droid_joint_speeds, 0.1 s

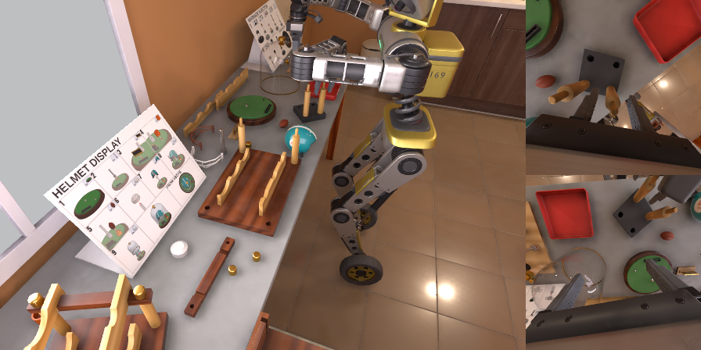R joints 93 54 -78 110 -83 103 -124, 410 -230 250, 0 0 -100, 0 100 0, 110. L joints 89 -2 -98 111 -106 74 -125, 278 -123 130, 12 -22 -97, -87 -49 0, 51. Torso joints 403. Base. Camera 301 1150 785, 13 -73 -67, -98 -18 0

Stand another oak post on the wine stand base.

[0.00, 0.00, 0.00, 0.00, 0.00, 0.00, 0.00, 0.00, -0.11, -0.01, -0.14, -0.04, -0.15, -0.09, 0.02, 0.54, 0.000, 0.000, 0.000, 0.00]
